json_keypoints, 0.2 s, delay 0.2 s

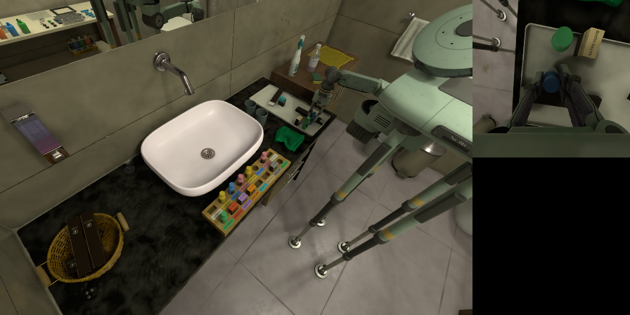R 510 -76 60, -8 19 -98, 93 38 0, 27. Base. Camera 38 905 864, 46 -42 -78, -60 -80 7
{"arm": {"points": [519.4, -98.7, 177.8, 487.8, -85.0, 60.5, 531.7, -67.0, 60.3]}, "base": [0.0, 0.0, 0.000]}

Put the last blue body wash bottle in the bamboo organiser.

{"arm": {"points": [519.0, -93.6, 245.9, 489.8, -79.3, 128.4, 529.2, -62.8, 128.4]}, "base": [0.0, 0.1, 0.000]}
